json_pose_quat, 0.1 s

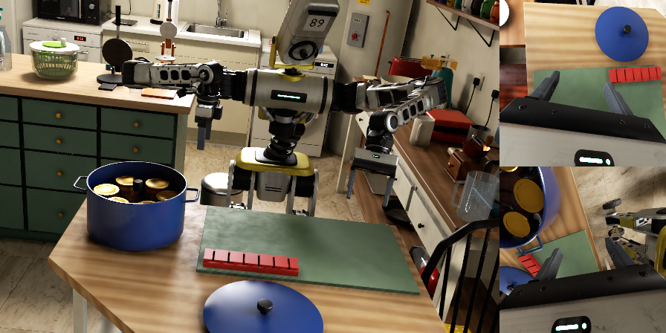R 314 -255 228, -1 0 -100, -99 11 1, 81. L 593 194 227, 55 -15 -82, -27 -96 0, 83. Base. Camera 1859 -167 817, -92 4 -39, -1 99 12
{"right": {"position": [0.314, -0.255, 0.228], "rotation": [0.005, 0.666, -0.746, -0.001], "gripper": 0.081}, "left": {"position": [0.593, 0.194, 0.227], "rotation": [0.040, 0.945, -0.129, 0.299], "gripper": 0.083}, "base": [0.000, 0.000, 0.000]}

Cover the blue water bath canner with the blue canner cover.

{"right": {"position": [0.304, -0.230, 0.232], "rotation": [0.002, 0.704, -0.710, -0.004]}}
